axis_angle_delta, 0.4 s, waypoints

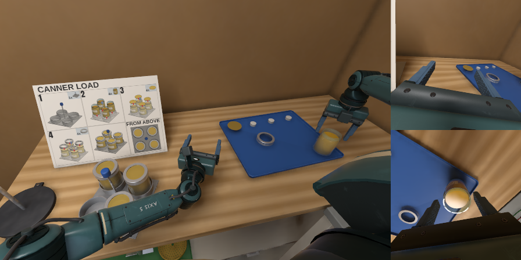R 322 -735 96, -1 0 -100, -87 -49 1, 80. L 491 -273 113, 75 -67 0, -67 -75 0, 94. Base. Head -27 40. Camera 105 -39 546, 68 -35 -65, -46 -89 0

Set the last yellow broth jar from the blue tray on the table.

right position: 0.0 0.0 0.0; gripper: 4.2
left position: 0.0 0.0 0.0
head: 0.1 0.0
